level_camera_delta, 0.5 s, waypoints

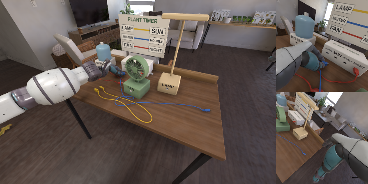R 421 138 250, 0 100 0, 7 0 100, 119, tips 21 -14 152, 30 130 154, 6 130 155. L -124 425 682, 67 67 30, 36 6 -93, 0, tips 22 -59 151, 30 -85 158, 9 -54 93. Base. Camera 452, 0 66 75, 100 0 0

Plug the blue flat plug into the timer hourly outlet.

R500500500t500500500i500500500 L515486490471482480500t502493498i499511498m500500500
